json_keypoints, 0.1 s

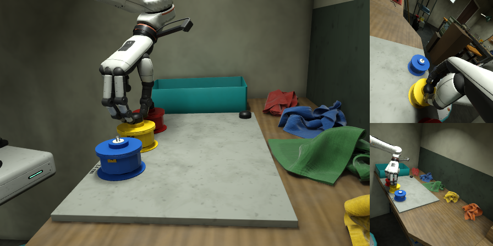R 490 193 903, 2 -1 -100, -31 -95 0, 31, tips 21 38 176, 34 90 178, 9 91 178, -14 58 83, -30 58 75. Base. Camera 898 -397 1095, -40 87 -30, 92 40 -5
{"arm": {"points": [488.4, 193.5, 1023.2, 498.4, 217.1, 903.2, 482.6, 168.2, 903.3], "thumb": [21.0, 38.1, 176.4], "index": [34.3, 90.2, 177.9], "middle": [8.7, 91.3, 177.9], "ring": [-13.6, 57.9, 83.3], "little": [-30.3, 57.9, 75.3]}, "base": [0.0, 0.0, 0.000]}

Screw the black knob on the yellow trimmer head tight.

{"arm": {"points": [490.2, 192.6, 1022.5, 503.5, 204.8, 902.5, 477.3, 179.2, 902.5], "thumb": [22.6, 54.0, 172.5], "index": [32.9, 82.9, 175.9], "middle": [8.2, 85.0, 175.0], "ring": [-14.7, 58.7, 80.6], "little": [-30.0, 58.3, 74.3]}, "base": [0.1, 0.1, 0.000]}
